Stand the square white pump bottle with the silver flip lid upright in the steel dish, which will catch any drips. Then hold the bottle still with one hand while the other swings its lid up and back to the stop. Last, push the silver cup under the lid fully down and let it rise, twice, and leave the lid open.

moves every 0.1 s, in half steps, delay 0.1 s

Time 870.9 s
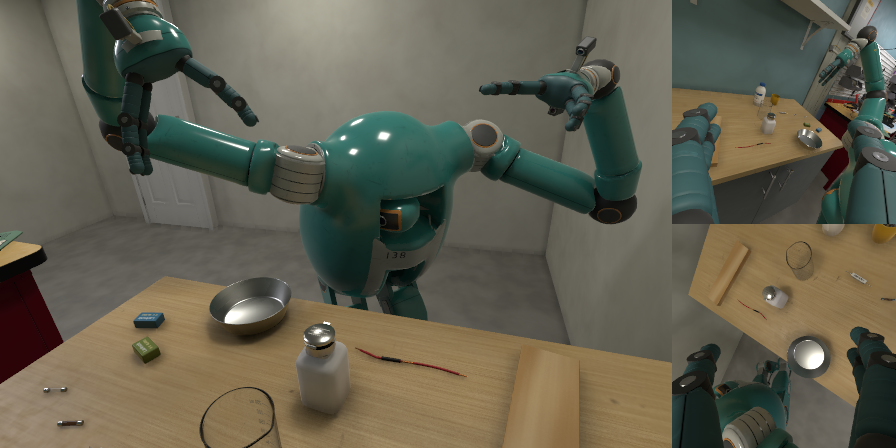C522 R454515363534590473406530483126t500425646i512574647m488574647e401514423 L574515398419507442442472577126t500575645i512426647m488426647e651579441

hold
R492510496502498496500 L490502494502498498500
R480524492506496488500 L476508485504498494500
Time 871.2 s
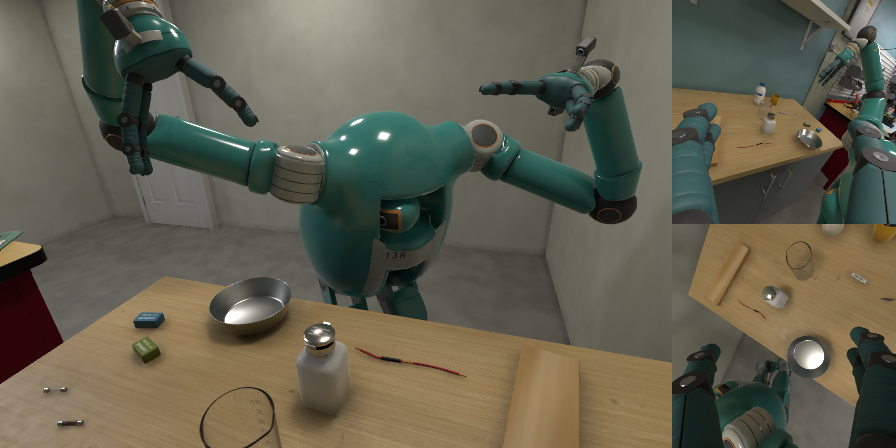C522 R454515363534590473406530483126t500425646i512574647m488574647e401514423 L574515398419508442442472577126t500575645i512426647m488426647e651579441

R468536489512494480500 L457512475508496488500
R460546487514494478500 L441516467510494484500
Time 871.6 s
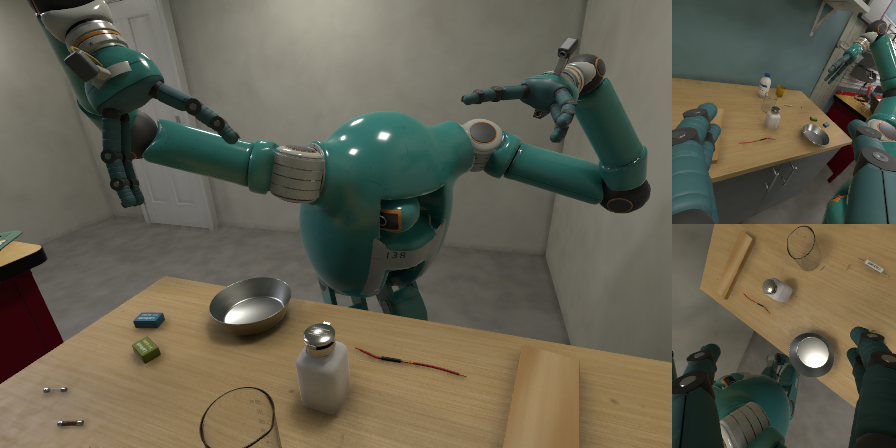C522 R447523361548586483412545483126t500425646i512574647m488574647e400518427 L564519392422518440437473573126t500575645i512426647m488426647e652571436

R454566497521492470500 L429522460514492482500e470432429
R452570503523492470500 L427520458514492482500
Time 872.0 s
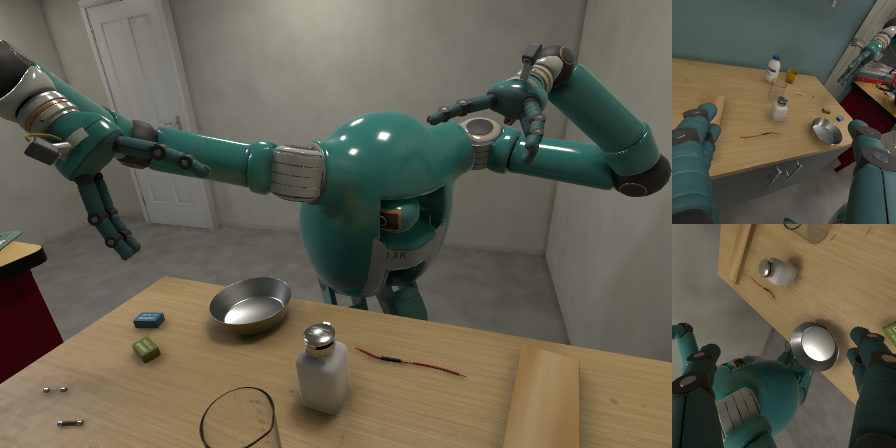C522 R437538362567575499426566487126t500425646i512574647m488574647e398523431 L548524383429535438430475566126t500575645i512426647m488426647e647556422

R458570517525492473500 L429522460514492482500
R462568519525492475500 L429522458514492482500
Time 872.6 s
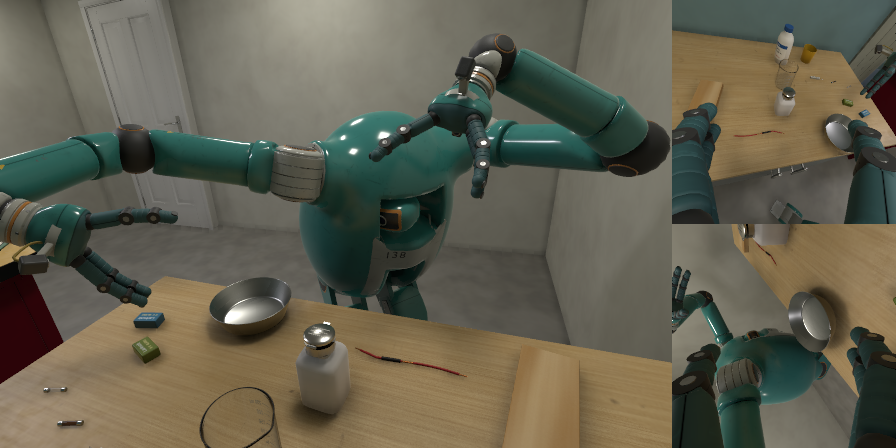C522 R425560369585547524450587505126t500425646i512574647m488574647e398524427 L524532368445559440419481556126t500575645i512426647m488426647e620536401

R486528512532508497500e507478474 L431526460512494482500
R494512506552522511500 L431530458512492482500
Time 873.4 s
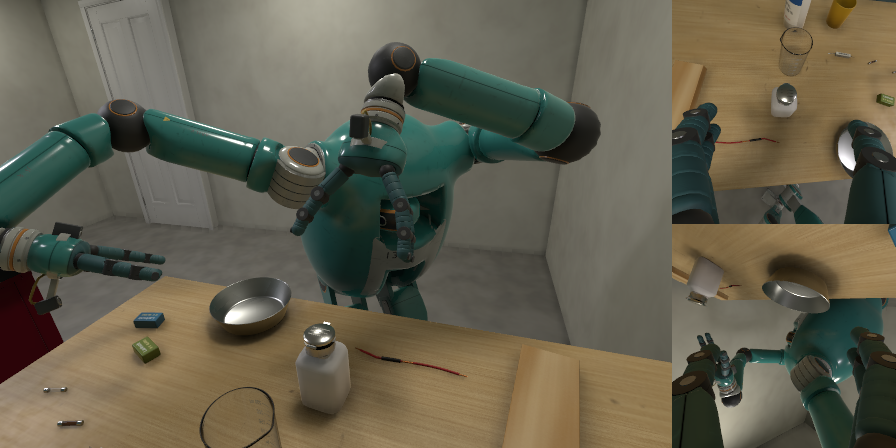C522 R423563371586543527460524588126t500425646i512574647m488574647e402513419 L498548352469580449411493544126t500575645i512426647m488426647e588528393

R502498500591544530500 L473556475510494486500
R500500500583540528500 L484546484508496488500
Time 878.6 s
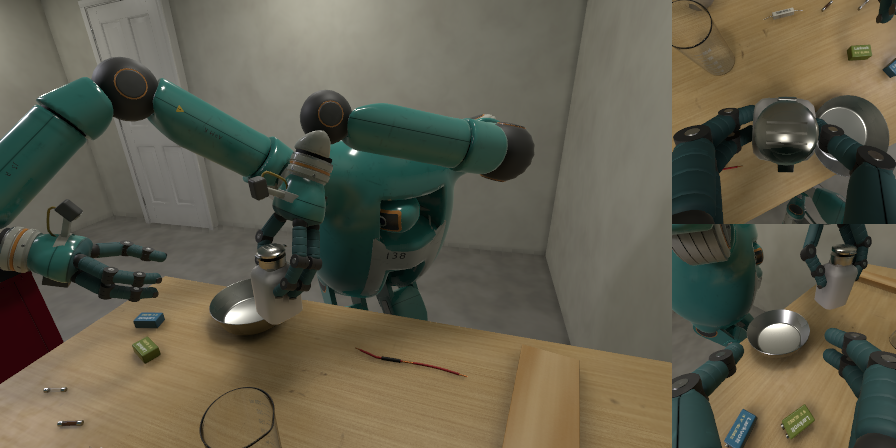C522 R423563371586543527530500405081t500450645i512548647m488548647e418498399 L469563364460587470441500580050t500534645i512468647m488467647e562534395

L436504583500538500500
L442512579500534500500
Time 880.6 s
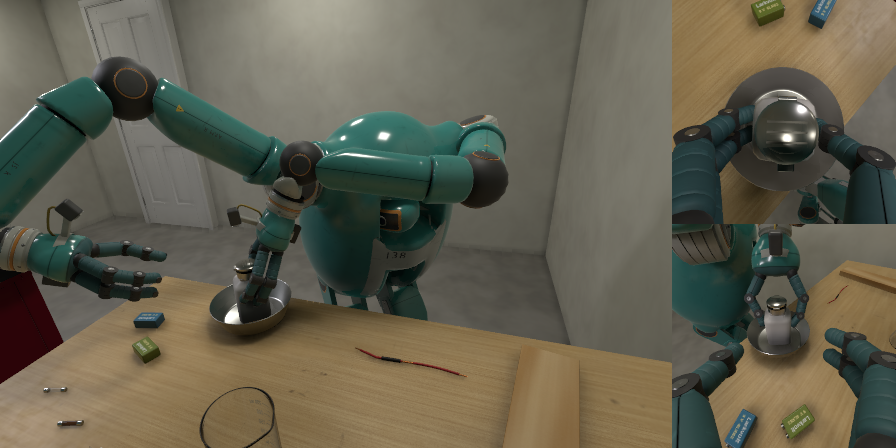C522 R423563371586543527530500405081t500450645i512548647m488548647e418498399 L455582384452587485469500595050t500534645i512468647m488467646e557545397

hold
Lt500484497i500512498m500513498
R502500500 Lt500495499i500504499m500504499
R506502502 Lt500501500i500499500m500499500
R506502502 Lt500502500i500498500m500498500
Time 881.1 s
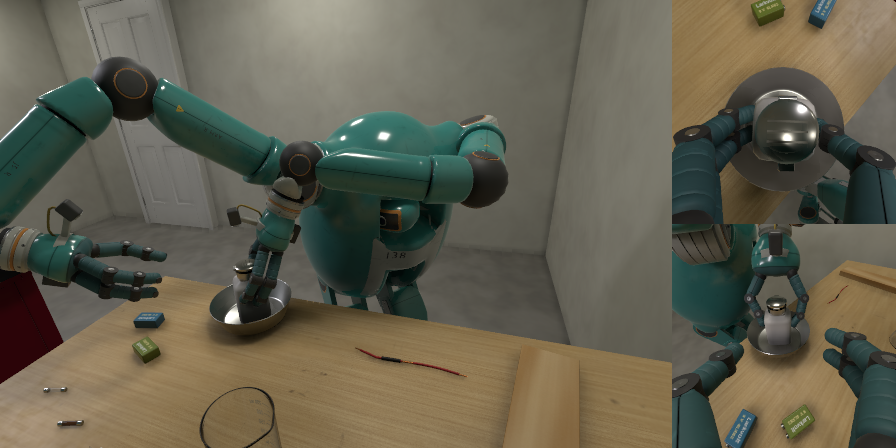C522 R423564371586543527530500405081t500450645i512548647m488548647e418498399 L455582384452587485469500595052t500535645i512467647m488466647e557545397

R506502502 Lt500503500i500497500m500497500
R506502502 Lt500503500i500496500m500496500
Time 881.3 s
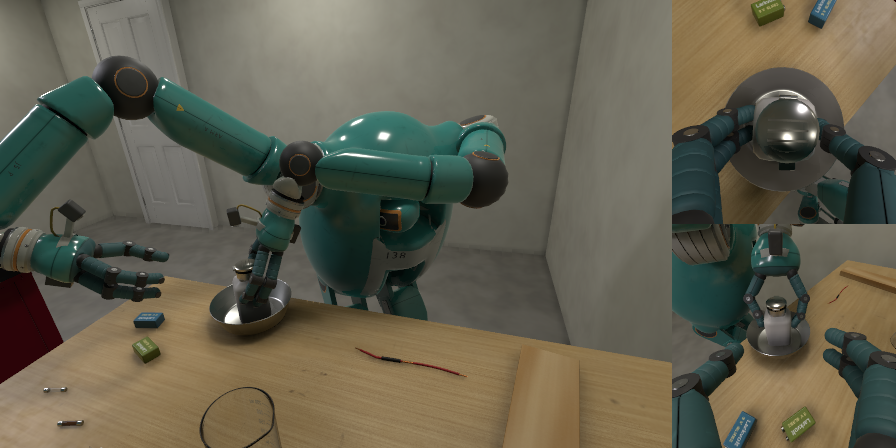C522 R424564371586543527530500405081t500450645i512548647m488548647e419497400 L455582384452587485469500595055t500537646i512466647m488465647e557545397

R508506502 L502498500t500511500i500488500m500489500
R520514510 L510488502t500512500i500487500m500488500
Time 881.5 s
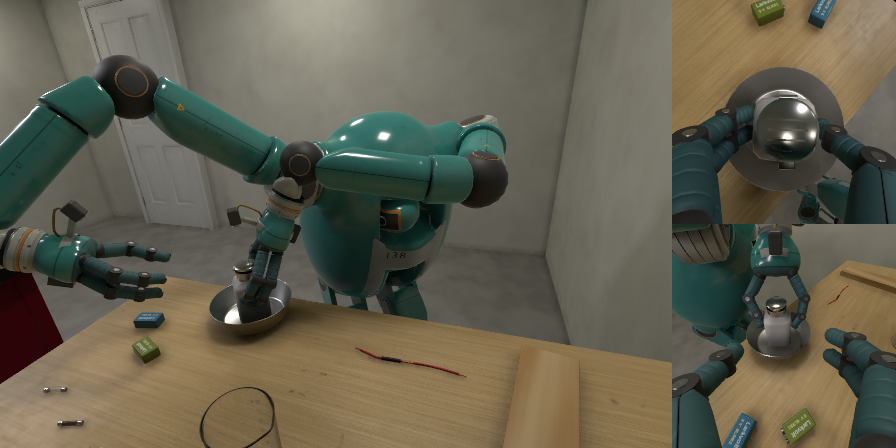C522 R425564372586543527530500405081t500450645i512548647m488548647e419497400 L455582384452587485469500595059t500538645i512463647m488462647e557545397

R534526519 L520472506
R551538527500498500500 L534450511498502502500
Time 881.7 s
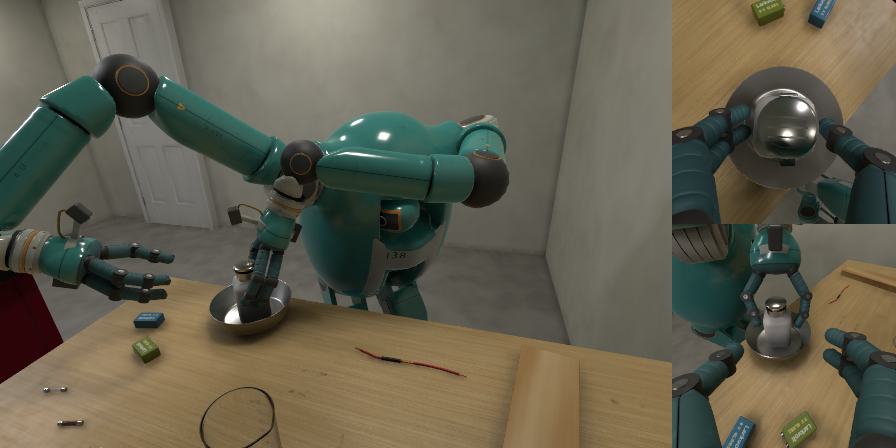C522 R426566372586542527530500405081t500450645i512548647m488548647e419497400 L456581384452587485469500595072t500545646i512456647m488456647e558545396

R565546533e506488512 L544438513494502506500
R569546534 L544442511488504516500
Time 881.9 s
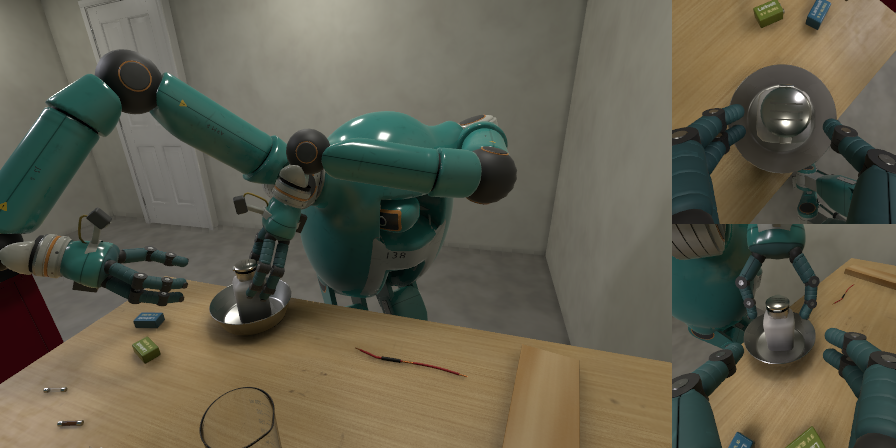C522 R432570375586542528531500405081t500450645i512548647m488548647e420495400 L460576385452586484470501595080t500549646i512452647m488452647e561542395

R567542531 L540452505483506524500
R559536525 L540460495481508528500
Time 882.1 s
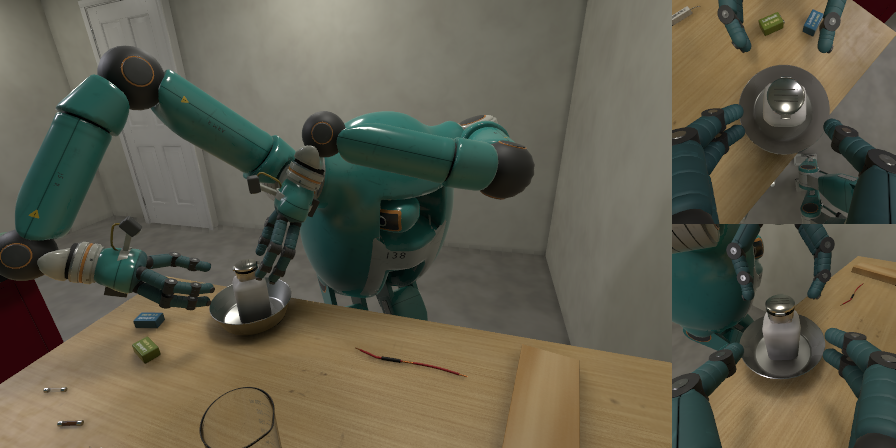C522 R440575379586542528531500405081t500450645i512548647m488548647e421494402 L464569387447583481471503596081t500549645i512452647m488452647e567541394

R550528519 L542466485479510530500
R538520513 L541476473477510528500
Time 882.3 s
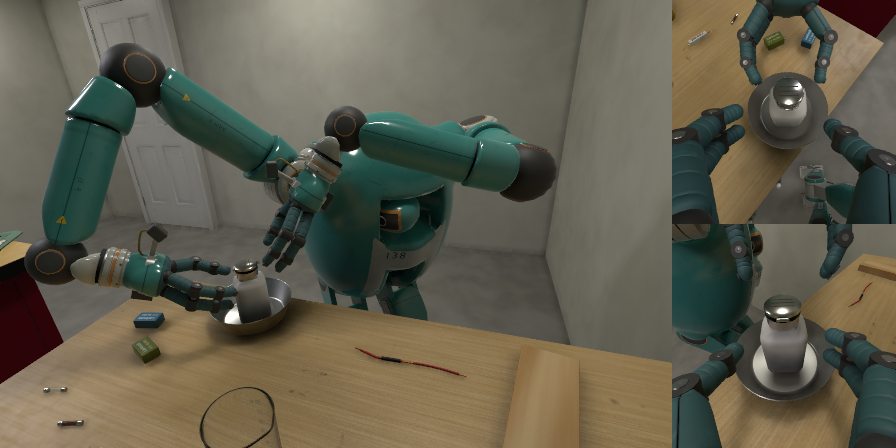C522 R448579383586542528531500405081t500450645i512548647m488548647e422493402 L469563386436573477474508596081t500549645i512452647m488452647e580545392

R530516511 L539482465479508528500
R522512506 L539486459479508530500
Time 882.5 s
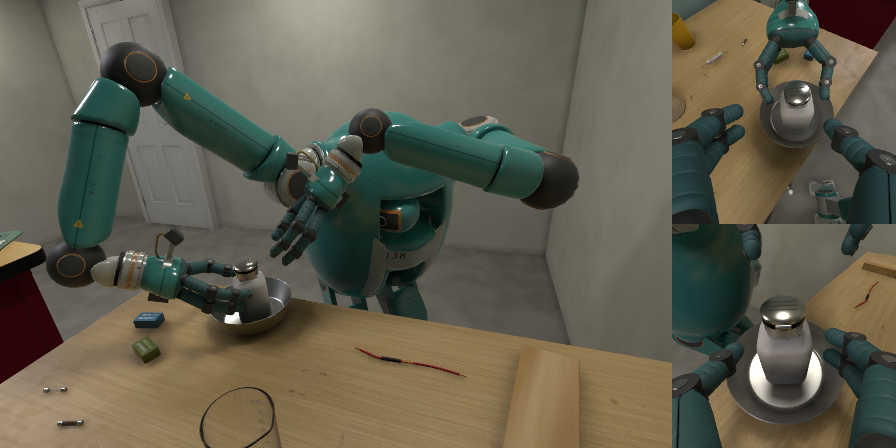C522 R452581384586542528531500405081t500450645i512548647m488548647e422493402 L474561383428564474477514596081t500549645i512452647m488452647e588550392

R514508504 L537490457479508528500
R508504502 L531494465484506522500
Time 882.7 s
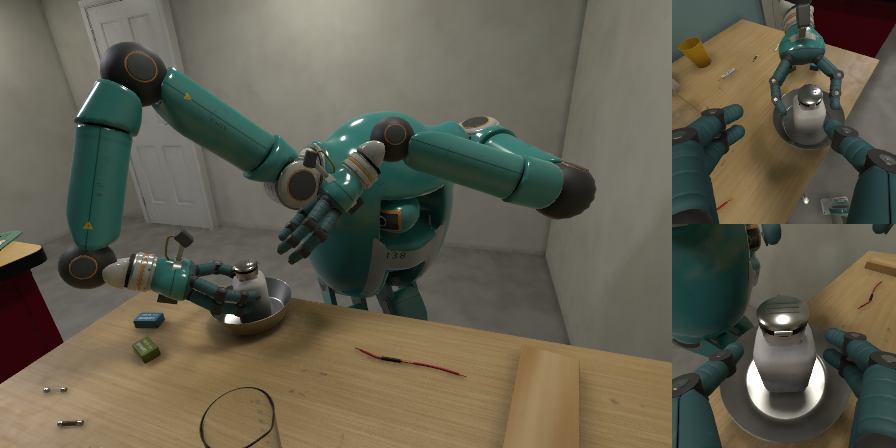C522 R453582384586542528531500405081t500450645i512548647m488548647e422493402 L477559380422556472478517596081t500549645i512452647m488452647e592553393

L523496474488504518500
L512498486492502510500
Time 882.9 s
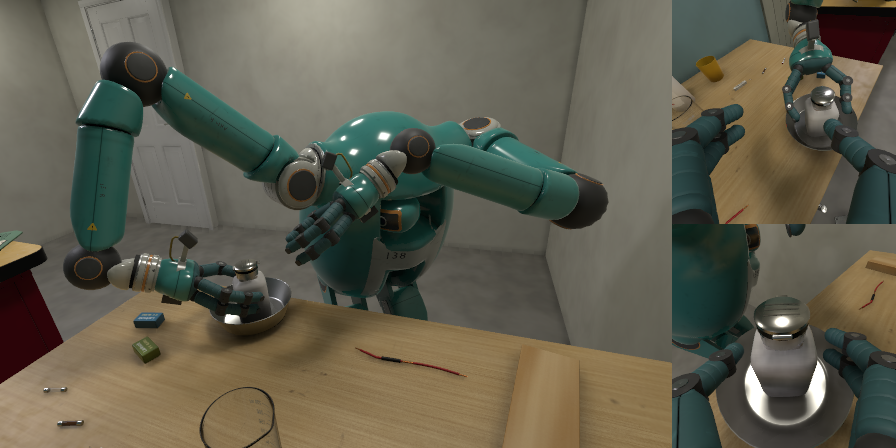C522 R454583385586542528531500405081t500450645i512548647m488548647e422493402 L480558375416546471479522595081t500549645i512452647m488452647e600560395

L504498494
hold
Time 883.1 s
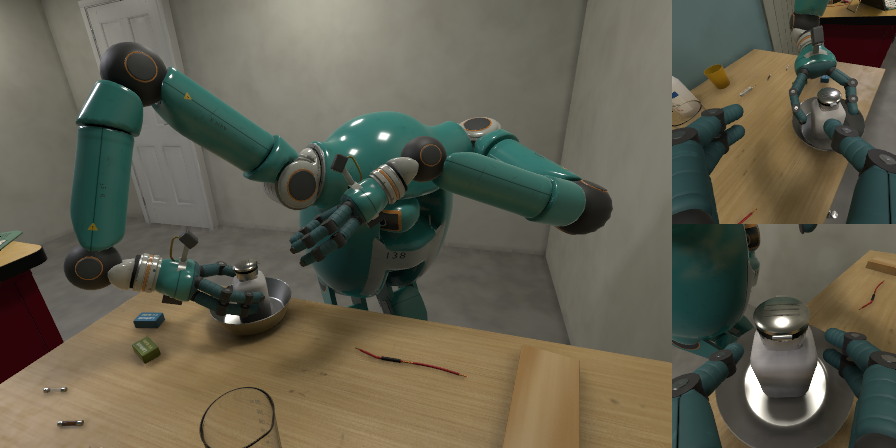C522 R454583385586543528531500405081t500450645i512548647m488548647e422493402 L481558374414542471479524595081t500549645i512452647m488452647e601561395

hold
hold
hold
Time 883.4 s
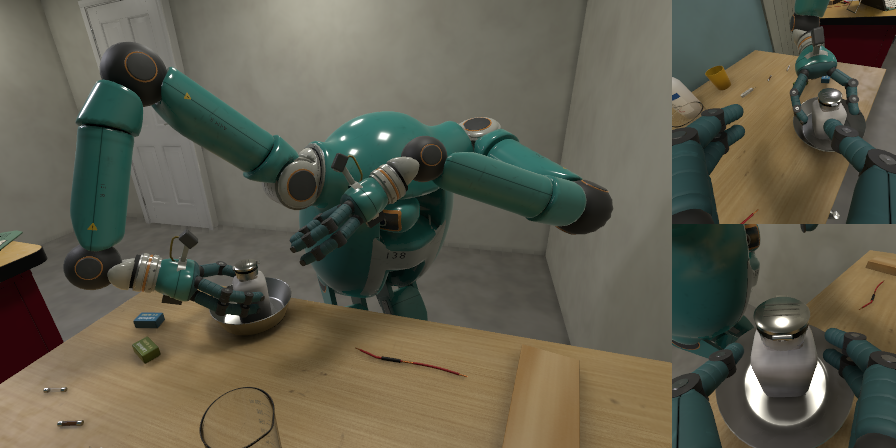C522 R454583385586543528531500405081t500450645i512548647m488548647e422493402 L481558374414542470479524595081t500549645i512452647m488452647e601561395

Rt500507500i500496500m500496500 L496504500t500508500i500492500m500492500
R500502500 L492508498t500516500i500484500m500484500
R500504502i500496500m500496500 L490512496t500523500i500477500m500477500
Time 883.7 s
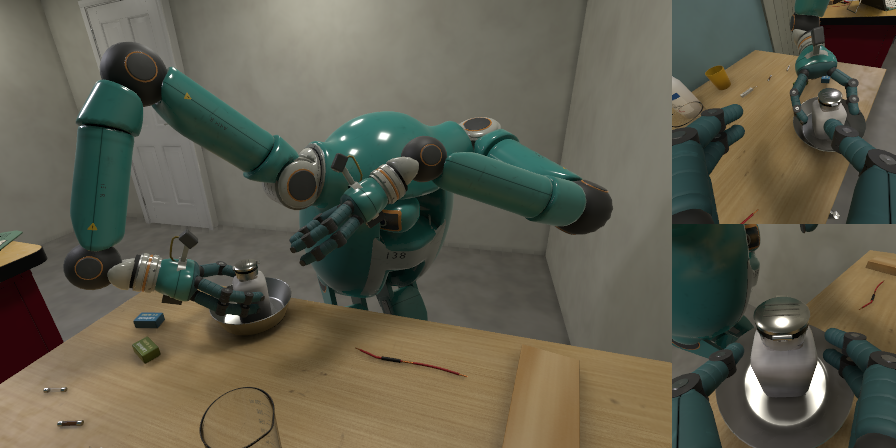C522 R454583385586543528531500405080t500451645i512548647m488548647e422493402 L481558374414542470479524595084t500551646i512450647m488450647e601561395

Rt500502500i500496500m500496500 L488514496t500515501i500485501m500486501
Rt500504500i500495500m500495500 L486516496i500490499m500490499
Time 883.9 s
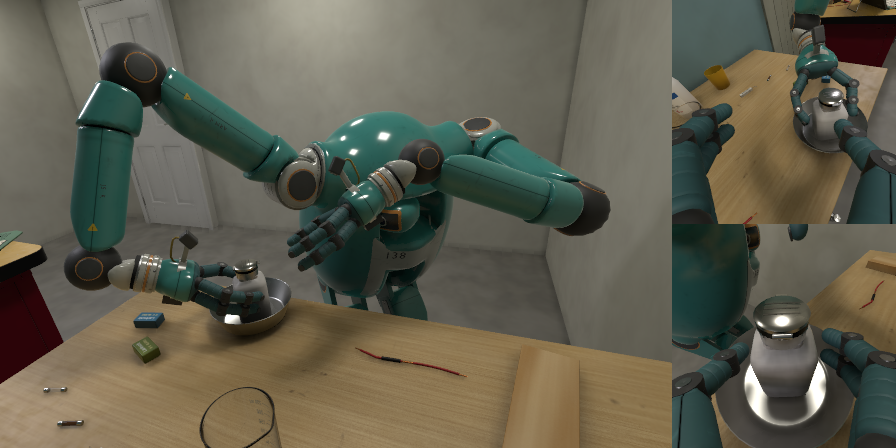C522 R454583385586542528531500405072t500456645i512545647m488545647e422493402 L480559374414542471479524595112t500565646i512436647m488436647e600561395

Rt500504500 L486518496t500504499
Rt500505500i500495500m500495500 L486518496
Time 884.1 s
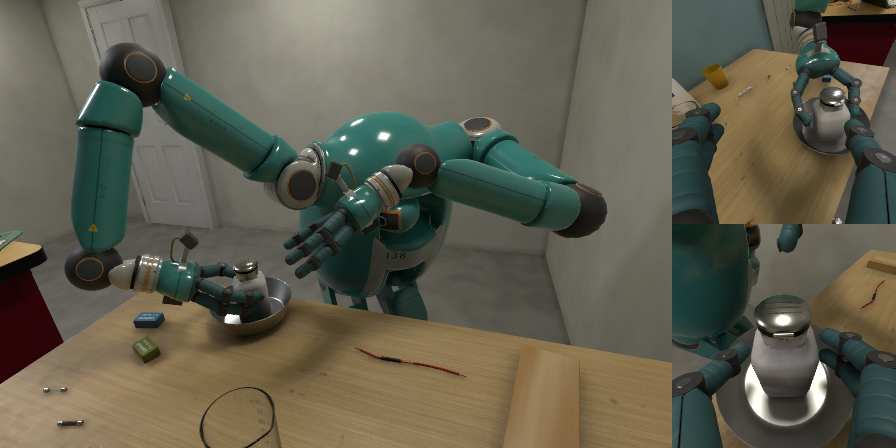C522 R454583385586542528531500405067t500458645i512542647m488542647e422493402 L478561373414543471479524595126t500572647i512428647m488428647e598563395

Rt500505500i500495500m500495500 L488516496t500503499
Rt500505500i500495500m500495500 L490512496i500499500m500499500
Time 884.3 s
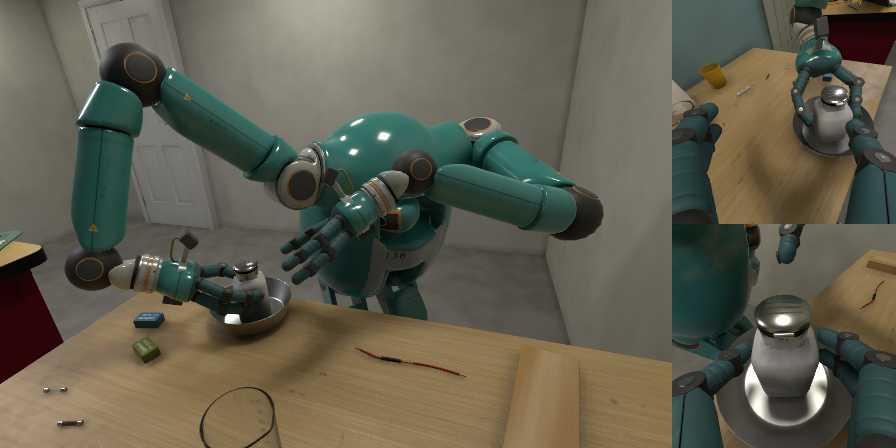C522 R454583385586542528531500405063t500460645i512540647m488540647e422493402 L477563373414542471479524595126t500574646i512427646m488427646e597564395

Rt500505500i500495500m500495500 L492508496
Rt500505500i500495500m500495500 L496504498
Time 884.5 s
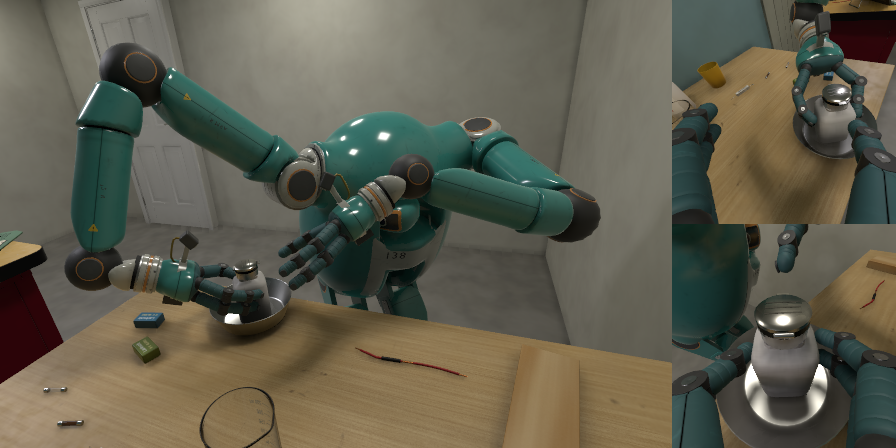C522 R454583385586542528531500405057t500463645i512537647m488537647e422493402 L476564372414543471479524595126t500575645i512426646m488426646e596564395

Rt500501500i500495500m500495500
Rt500505499i500496499m500496499
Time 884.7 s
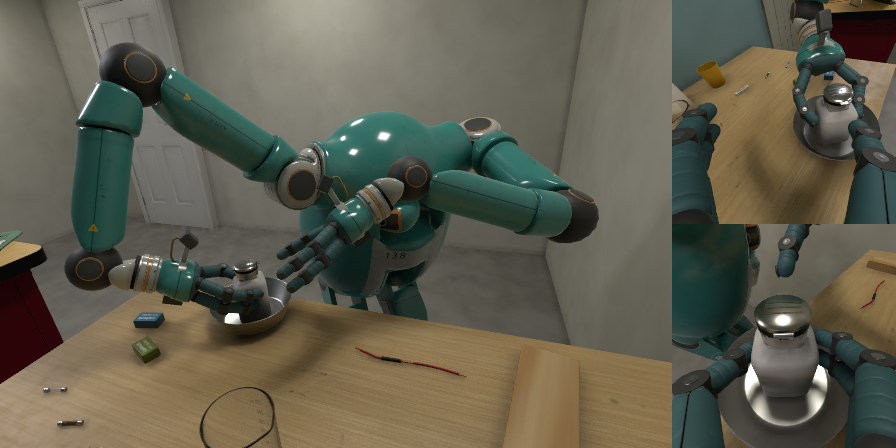C522 R454583385586542528531500405053t500465646i512535647m488536647e422493402 L475565372414543471479524595126t500575645i512426646m488426646e596565395

Rt500516496i500488497m500488497
Rt500527492i500481495m500481495 L498500500
Rt500528491i500480495m500480495 L490506498500502500500
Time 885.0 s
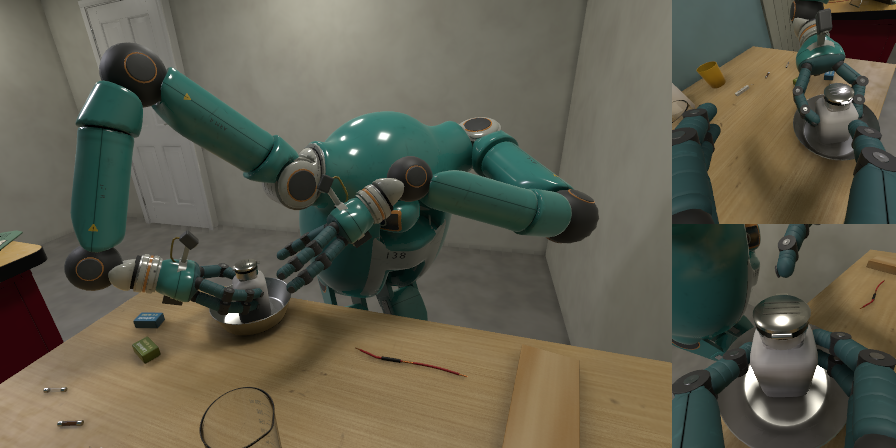C522 R454583385586543528531500405051t500465645i512534647m488534647e422493402 L475565372414542471479524595126t500575645i512426646m488426646e596565395

Rt500529491i500479495m500479495 L480514498
L474518495500502500500
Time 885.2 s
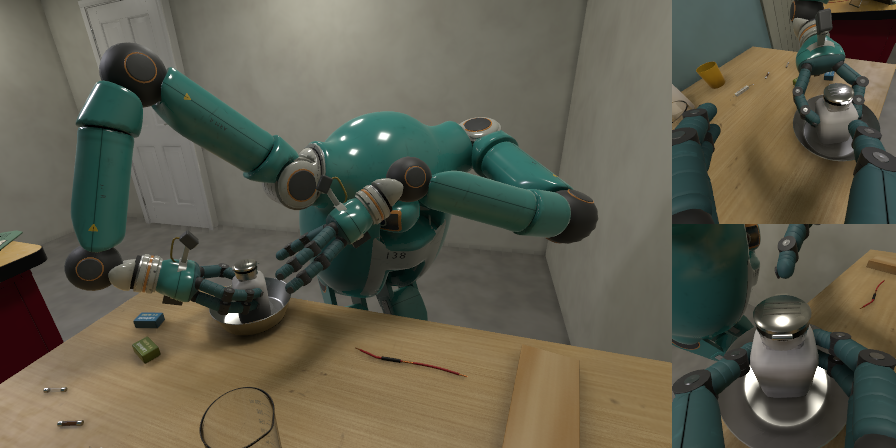C522 R454583385586543528531500405050t500467645i512533646m488534646e422493402 L475565372414542471480524595126t500575645i512426646m488426646e595565395

L472518493
L474514495500502500500
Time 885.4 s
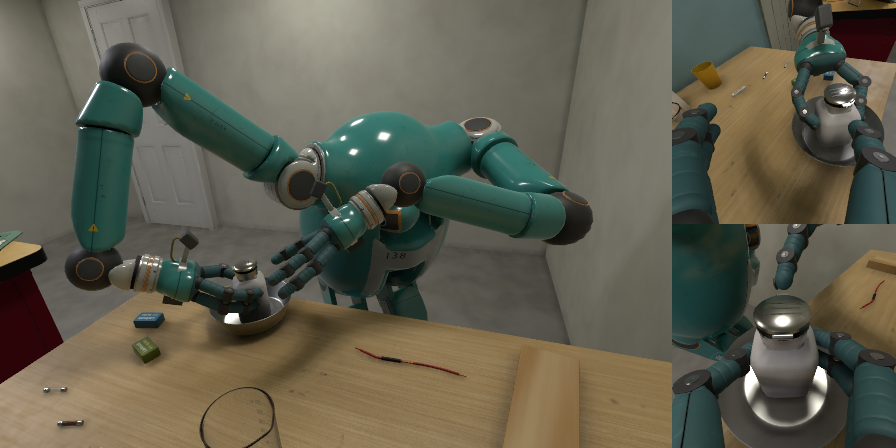C522 R454583385586543528531500405050t500467645i512533646m488534646e422493402 L472567371414542472481524595126t500575645i512426646m488426646e593565395

L478508496
L484504496
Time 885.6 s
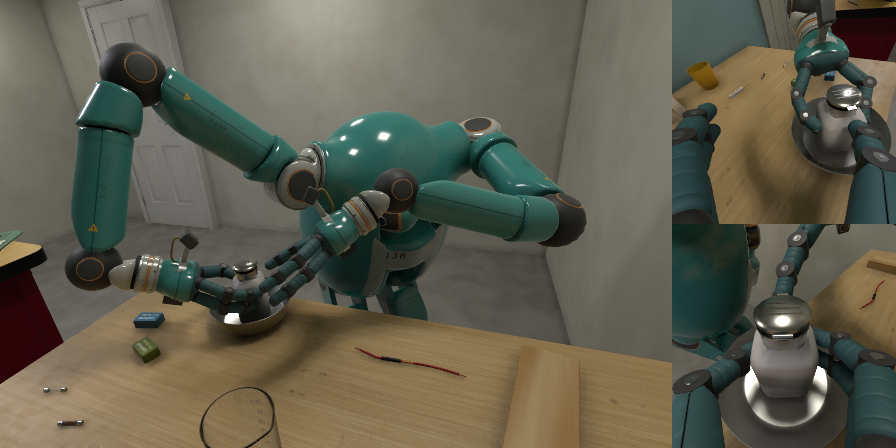C522 R454583385586542528531500405050t500467645i512533646m488534646e422493402 L468569371414543472481524595126t500575645i512426646m488426646e589566395

L490502496
L494496498
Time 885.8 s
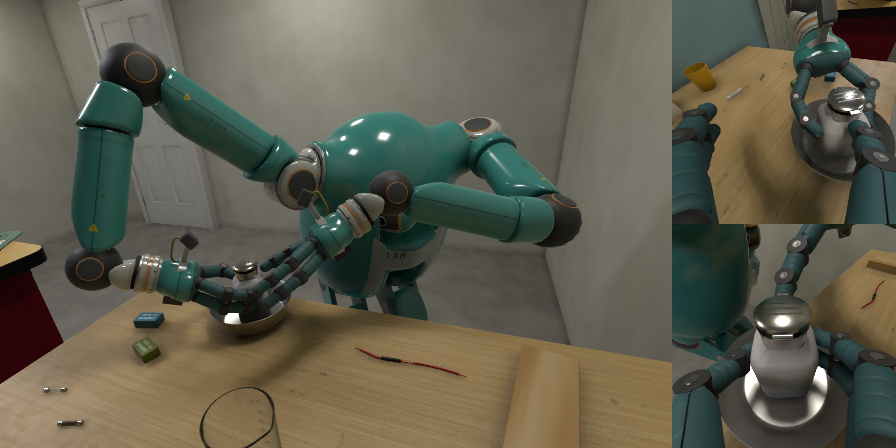C522 R454583385586543528531500405050t500467645i512533646m488534646e422493402 L467569370414543472481524595126t500575645i512426646m488426646e588566395

L498492500502502500500
L500488500
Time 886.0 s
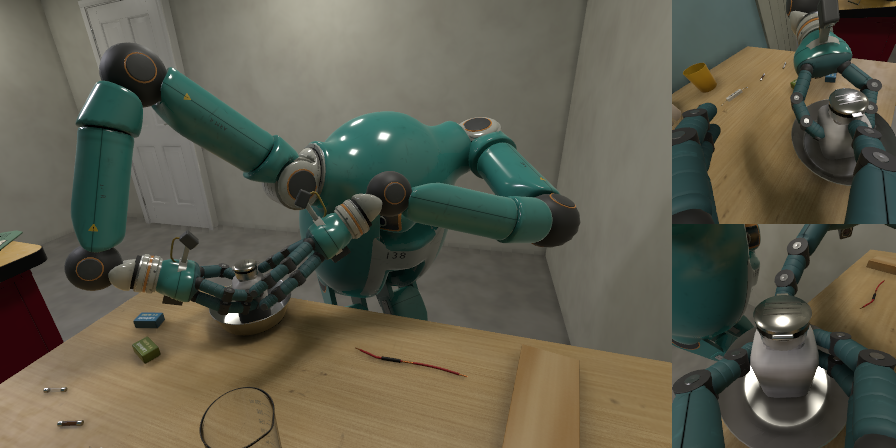C522 R454583385586543528531500405050t500467645i512533646m488534646e422493402 L466569370414543472481524595126t500575645i512426646m488426646e588565395

L500484500500500498500
L496482500502500492500
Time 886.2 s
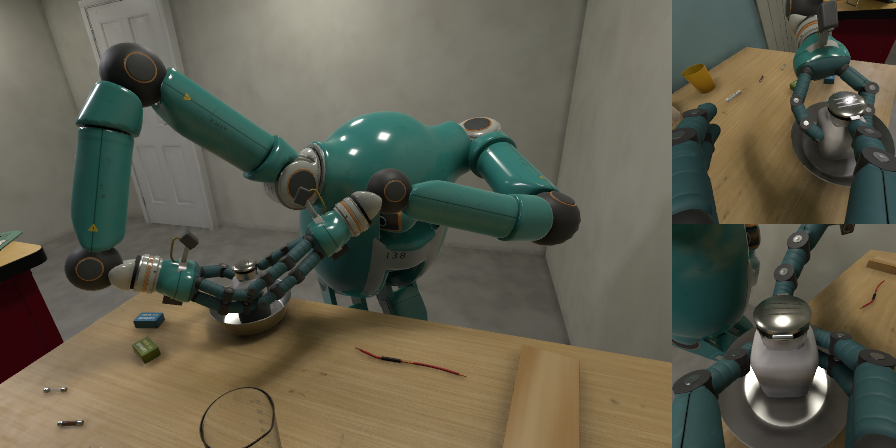C522 R454583385586543528531500405050t500467645i512533646m488534646e422493402 L466568370414543473482523596126t500575645i512426646m488426646e588563394

L492480498504500488500
L488480496504500486500
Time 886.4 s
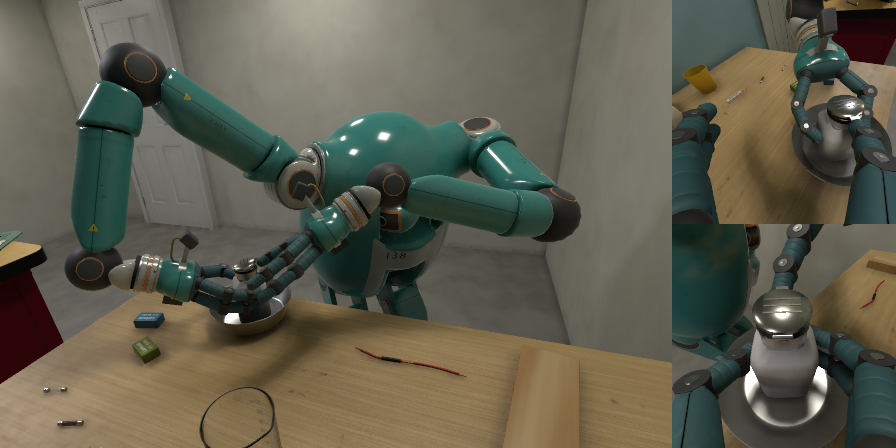C522 R454583385586543528531500405050t500467645i512533646m488534646e422493402 L466566370415546474483523596126t500575645i512426646m488426646e586559393

L484480496504500484500
L478480496506500482500
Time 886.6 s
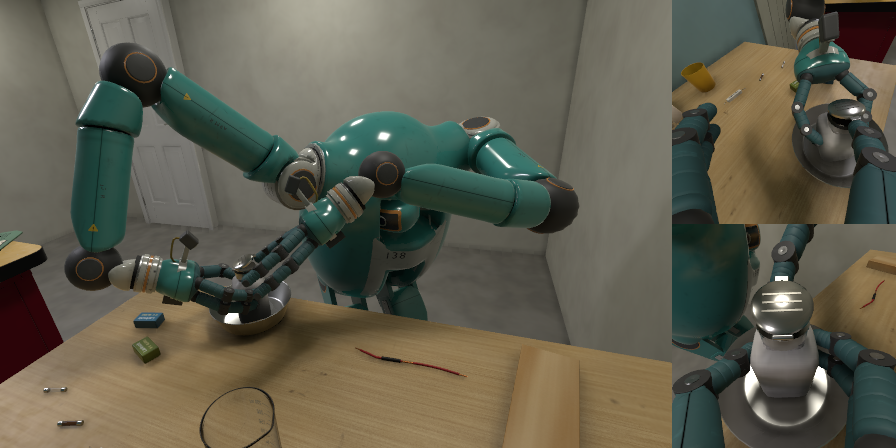C522 R454583385586543528531500405050t500467645i512533646m488534646e422493402 L465564369417550474484523596126t500575645i512426646m488426646e584557393

L474484495506502480500
L472486493506502480500
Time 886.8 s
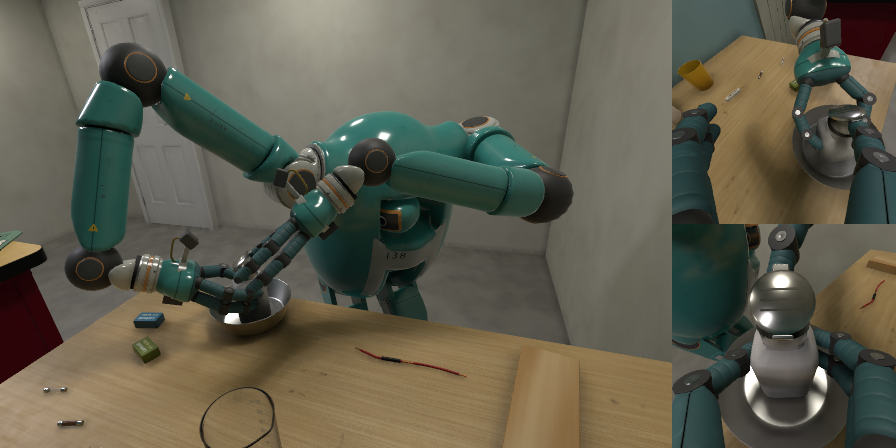C522 R454583385586543528531500405050t500467645i512533646m488534646e422493402 L463562369421556475485522596126t500575645i512426646m488426646e580551392

L472488493506500480500
L470490493506500480500
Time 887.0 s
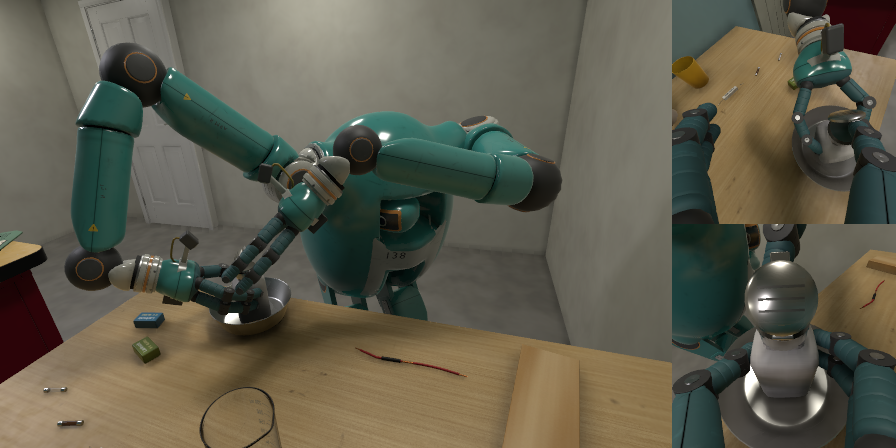C522 R454583385586543528531500405050t500467645i512533646m488534646e422493402 L459560368426564477488520597126t500575645i512426646m488426646e572543393

L470494493506500480500
L472496491506500480500
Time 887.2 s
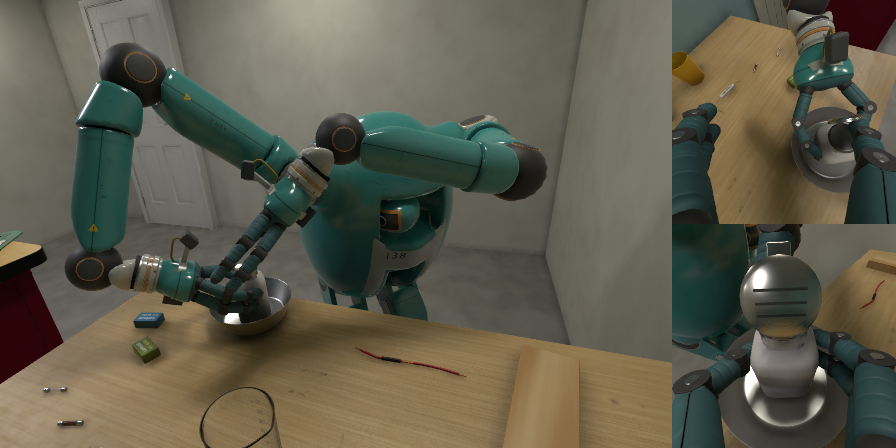C522 R454583385586543528531500405050t500467645i512533646m488534646e422493402 L457560367430569478489519597126t500575645i512426646m488426646e568540394

L474498493506500484500
L480500496504500490500
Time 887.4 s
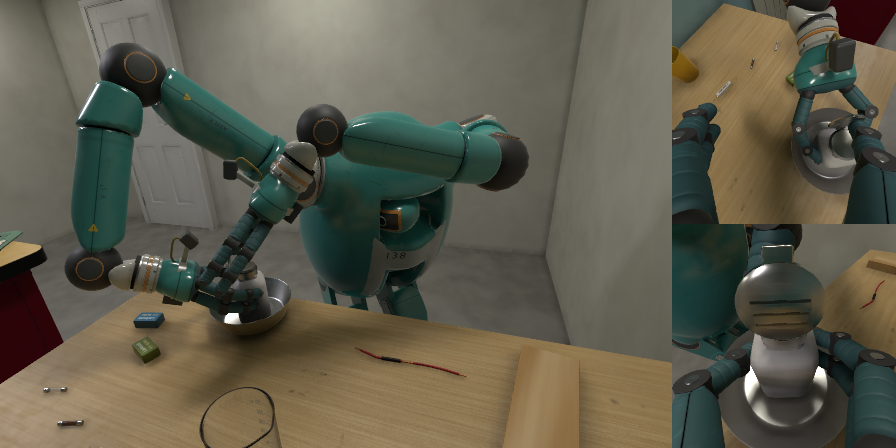C522 R454583385586543528531500405050t500467645i512533646m488534646e422493402 L453559366437575481490517598126t500575645i512426646m488426646e558535397

L486502498502500494500
L492502498500500496500
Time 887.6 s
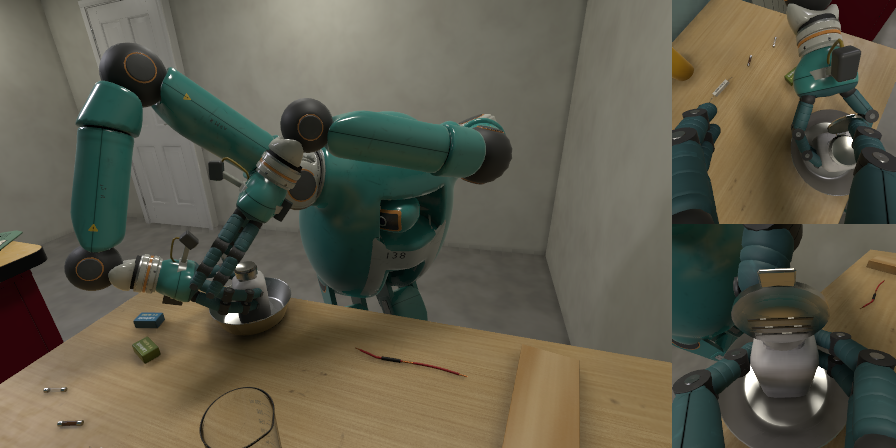C522 R454583385586542528531500405050t500467645i512533646m488534646e422493402 L452559366439577482491516598126t500575645i512426646m488426646e556534397

hold
L506502500500500496500
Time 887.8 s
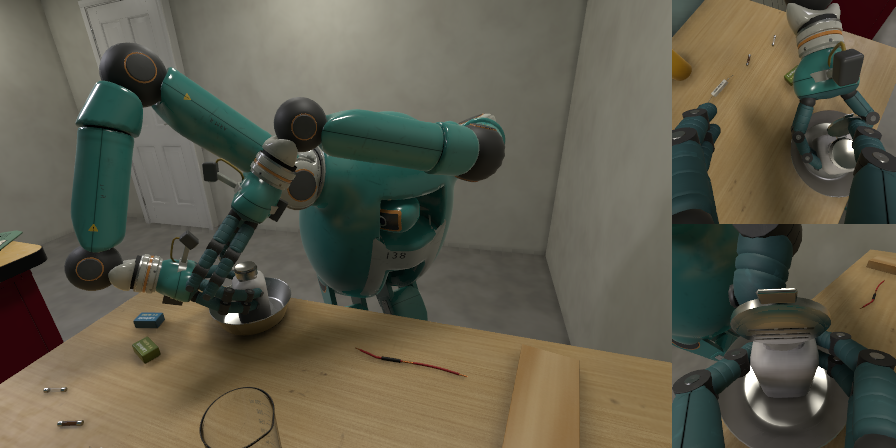C522 R454583385586543528531500405050t500467645i512533646m488534646e422493402 L451560365441578482491516598126t500575645i512426646m488426646e554533398

L516504504502500494500
L526504509502500492500
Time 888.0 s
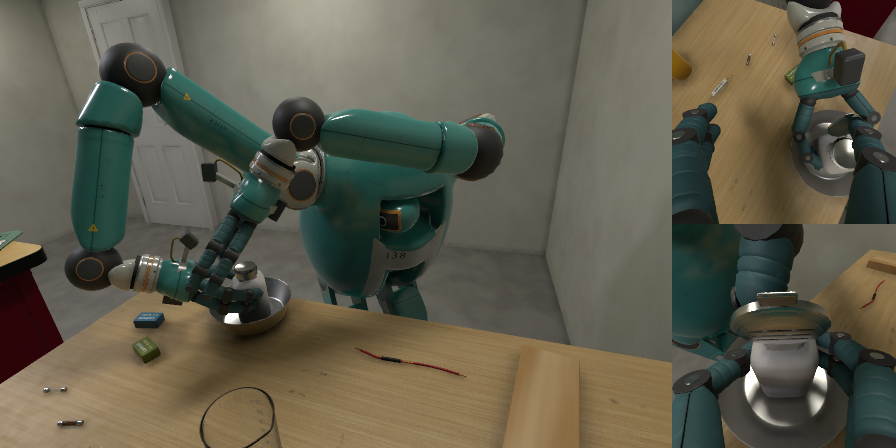C522 R454583385586543528531500405050t500467645i512533646m488534646e422493402 L451560365442579482491516598126t500575645i512426646m488426646e554533398

L530508509502500492500
L522512506
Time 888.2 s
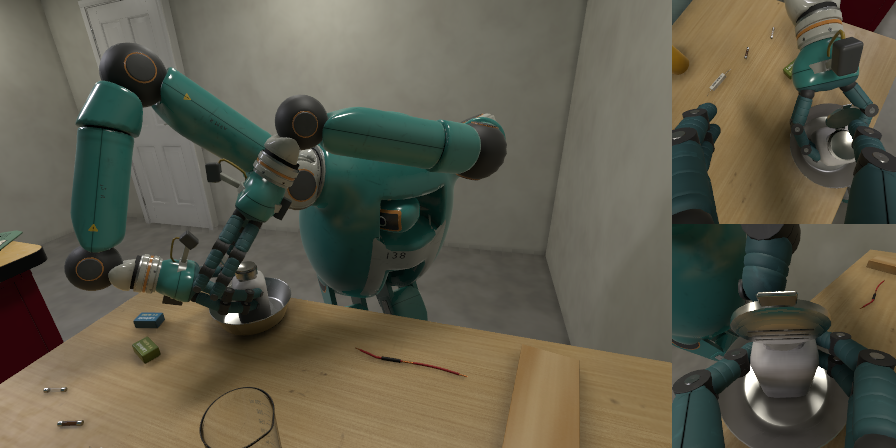C522 R454583385586542528531500405050t500467645i512533646m488534646e422493402 L454560366444581482491515598126t500575645i512426646m488426646e556533398

L512514504
L506508502
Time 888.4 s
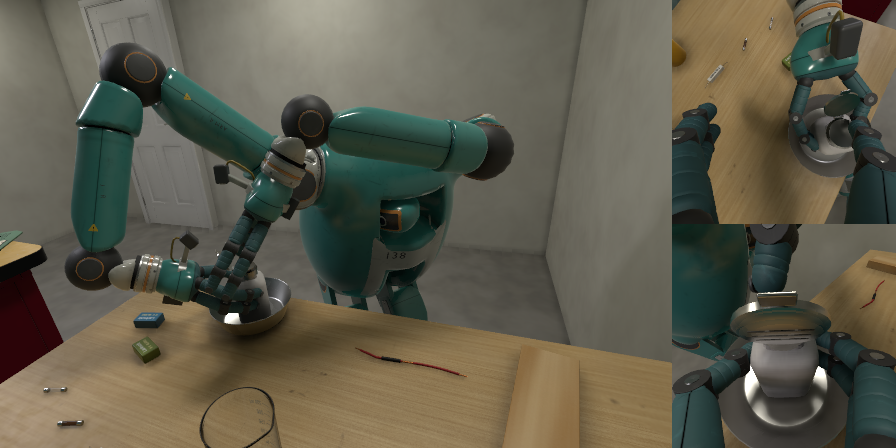C522 R454583385586543528531500405050t500467645i512533646m488534646e422493402 L457562367445582483492515599126t500575645i512426646m488426646e558533397

L502504500
hold
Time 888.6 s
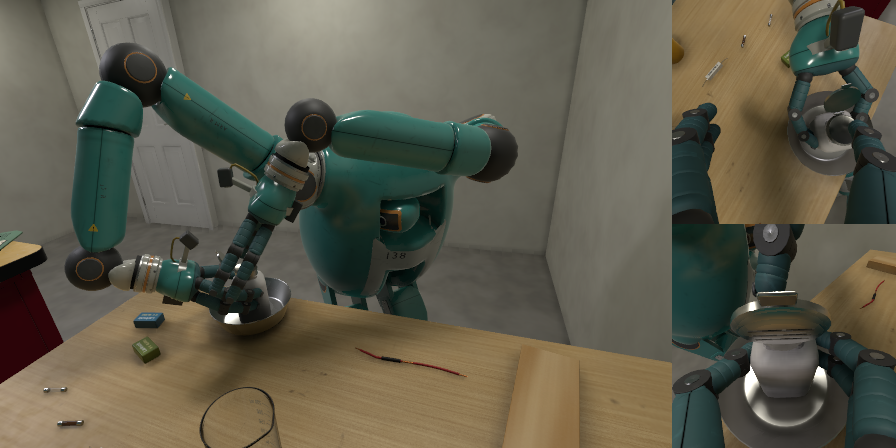C522 R454583385586542528531500405050t500467645i512533646m488534646e422493402 L457563367445582483492515599126t500575645i512426646m488426646e559534396

hold
L498508500
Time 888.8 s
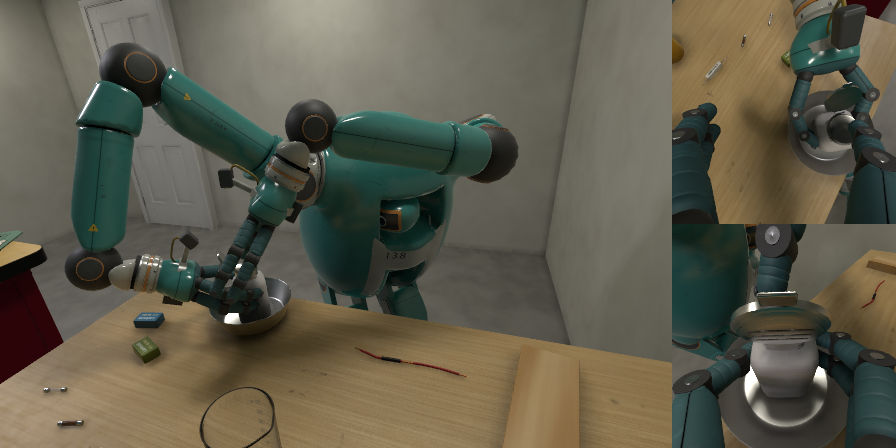C522 R454583385586542528531500405050t500467645i512533646m488534646e422493402 L457563367445582483492515599126t500575645i512426646m488426646e559534396

L498518500
L498524498
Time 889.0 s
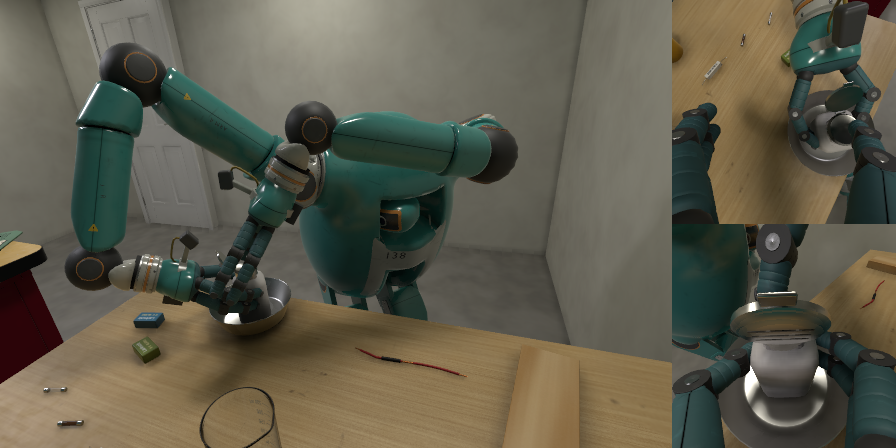C522 R454583385586543528531500405050t500467645i512533646m488534646e422493402 L457564367445582483492515599126t500575645i512426646m488426646e559534396

L496524496
L494530494
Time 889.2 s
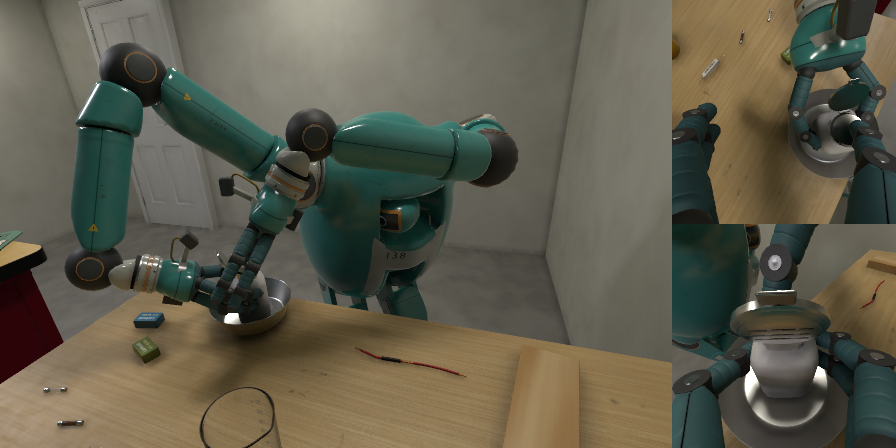C522 R454584385586543528531500405050t500467645i512533646m488534646e422493402 L457566367445582483492515599126t500577645i512426646m488426646e559536396

L492536492
L492536494t500495502
